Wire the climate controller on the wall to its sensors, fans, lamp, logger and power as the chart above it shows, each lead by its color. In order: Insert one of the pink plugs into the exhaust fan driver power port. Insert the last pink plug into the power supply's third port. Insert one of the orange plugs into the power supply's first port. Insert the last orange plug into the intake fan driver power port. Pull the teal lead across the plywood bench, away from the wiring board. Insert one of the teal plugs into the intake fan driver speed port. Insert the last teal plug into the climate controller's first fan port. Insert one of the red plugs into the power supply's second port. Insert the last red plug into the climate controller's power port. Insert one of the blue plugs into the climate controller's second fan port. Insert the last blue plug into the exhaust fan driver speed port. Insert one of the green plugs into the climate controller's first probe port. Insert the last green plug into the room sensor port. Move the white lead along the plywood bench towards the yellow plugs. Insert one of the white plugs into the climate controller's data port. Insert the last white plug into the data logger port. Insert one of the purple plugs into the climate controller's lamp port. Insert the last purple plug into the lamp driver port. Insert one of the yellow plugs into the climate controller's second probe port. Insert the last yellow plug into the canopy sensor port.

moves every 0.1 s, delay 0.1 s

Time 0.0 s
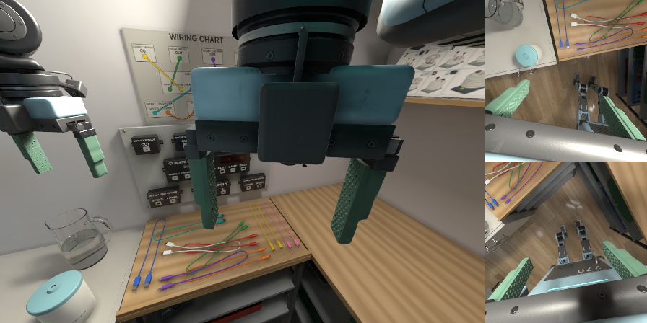C525 R506529282500600499599500487110e580492268 L419534319500600500599500488110e378496256 E508525

hold
B504499504
B514496516
B527492532
B540488546
B550485557
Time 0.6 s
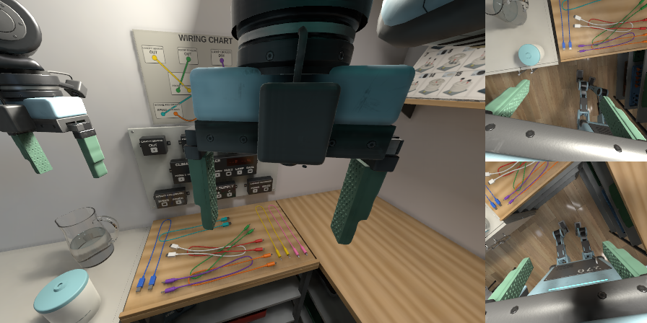C524 R506529282501600500599499487110e580492266 L419534319500600500599500488110e378497257 E508525

B557484565
B560484569
B559484569
B555485564
B548487556
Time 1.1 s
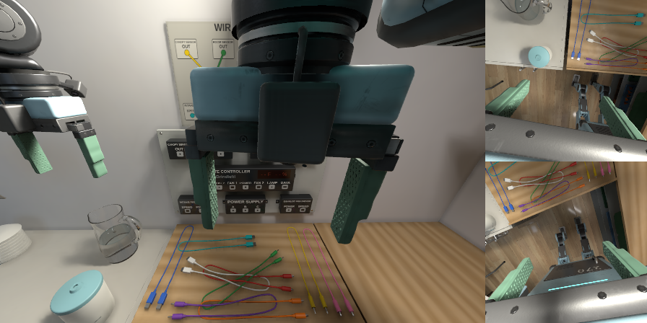C525 R506529282500600499599500487110e580492263 L419534319500600500599500488110e378496256 E508525

B537489544
B525492530
B511497514
hold
hold
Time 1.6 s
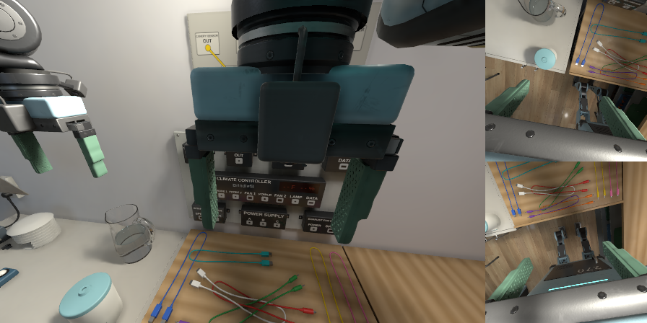C525 R506529282500600499599500487110e580492268 L419534319500600499599500488110e378496255 E508525

hold
hold
hold
hold
hold
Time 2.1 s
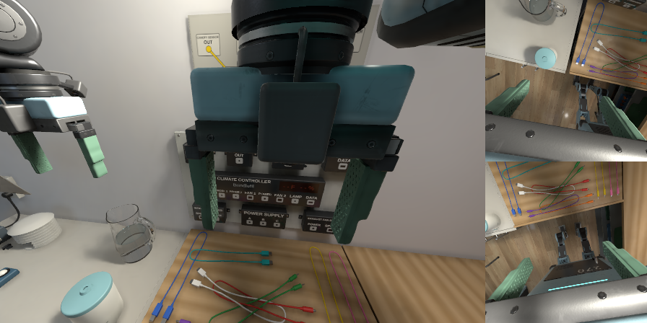C525 R506529282500600499599500487110e580492268 L419534319500600499599500488110e378496256 E508525

hold
hold
R499501500499501501500
R497501498497501503500
R495502496496502506500e506503501
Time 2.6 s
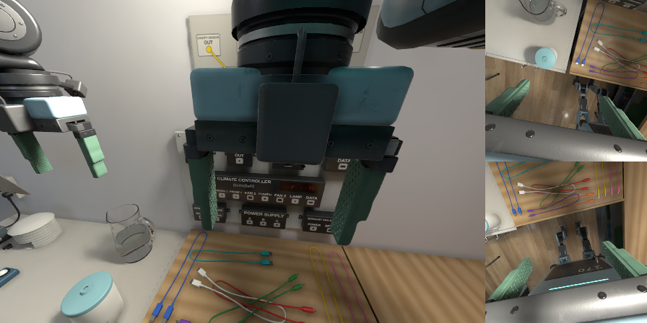C525 R506529282499600498599500486110e580492268 L419534319500600500599500488110e378496256 E508525

R494502495494503508500e508503500
R493502493493504509500e509504500
R490501492491505511500e510505501
R488499491489507513500e512506501
R487497491487508514500e514508502
